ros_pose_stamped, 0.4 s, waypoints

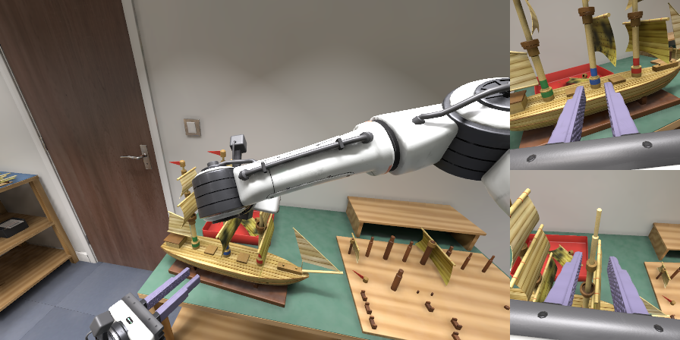R 587 -95 365, 79 -37 -50, -43 -90 -3, 39. L 546 106 146, 75 -66 -9, -66 -75 0, 30. Base. Camera 162 -14 623, 91 -14 -40, -15 -99 0
right_pose: {position: {x: 0.5873, y: -0.0949, z: 0.3648}, orientation: {x: 0.842, y: -0.199, z: 0.491, w: 0.101}}
right_gripper: {position: 0.0391}
left_pose: {position: {x: 0.5457, y: 0.1063, z: 0.1456}, orientation: {x: 0.690, y: -0.261, z: 0.632, w: 0.237}}
left_gripper: {position: 0.0296}
base: {forward: 0.0000, left: 0.0000, turn_left: 0.000}

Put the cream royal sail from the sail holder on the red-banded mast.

right_pose: {position: {x: 0.5483, y: -0.1374, z: 0.3779}, orientation: {x: 0.843, y: -0.193, z: 0.491, w: 0.102}}
left_pose: {position: {x: 0.5456, y: 0.1061, z: 0.1456}, orientation: {x: 0.690, y: -0.261, z: 0.632, w: 0.237}}
